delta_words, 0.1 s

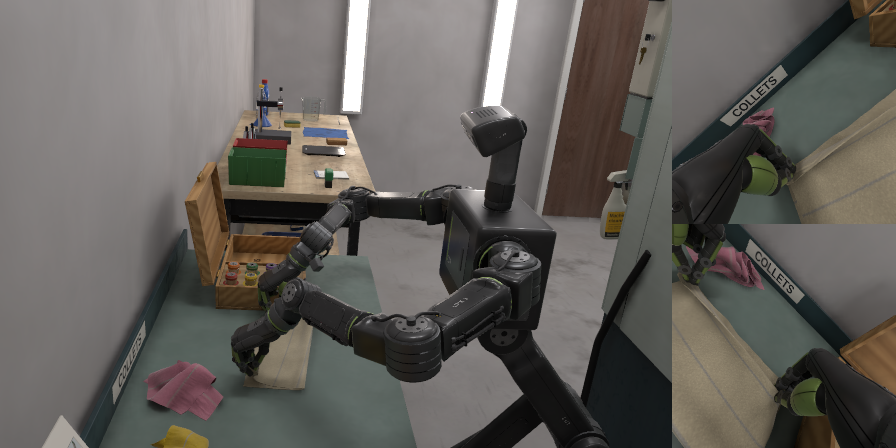R -109 758 1365, 1 100 1, -97 1 -24, 0, tips 15 43 125, 24 51 126, 5 45 124, -10 43 56, -22 42 51. L -134 757 1117, 0 100 4, 100 1 -9, 0, tips 15 -42 124, 23 -45 124, 6 -46 125, -10 -43 56, -22 -42 51. Base. Camera 792, 2 35 94, 100 -7 0

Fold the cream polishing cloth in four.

R left 3 down 10 away 1 cw 1t505533483i495482491m499488492r500500500l501499500 L left 5 down 10 near 2 ccw 1t504470484i495514493m498516490r500500500l500500500 B500500500
